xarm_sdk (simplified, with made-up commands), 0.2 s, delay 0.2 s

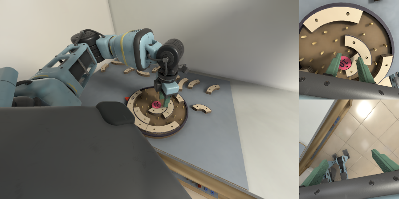R 376 -327 181, 0 0 -100, -17 -99 0, 110. L 442 264 74, 0 0 -100, -37 -93 0, 40. Base. Head 52 47. Camera 204 63 408, 42 54 -73, 79 -62 0
right.set_servo_cartesian([376.2, -327.4, 180.7, -179.9, -0.1, -9.7])
right.set_gripper_position(850)
left.set_servo_cartesian([441.6, 264.0, 74.5, 179.9, -0.3, -21.9])
left.set_gripper_position(306)
base.move(0.0, 0.0, 0.0)
head.move(52.0, 46.9)

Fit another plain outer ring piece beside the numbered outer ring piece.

right.set_servo_cartesian([376.3, -327.5, 180.7, -179.9, -0.1, -9.7])
left.set_servo_cartesian([540.0, 293.6, 74.4, 179.9, -0.2, -4.9])
base.move(-0.1, -0.1, 0.0)
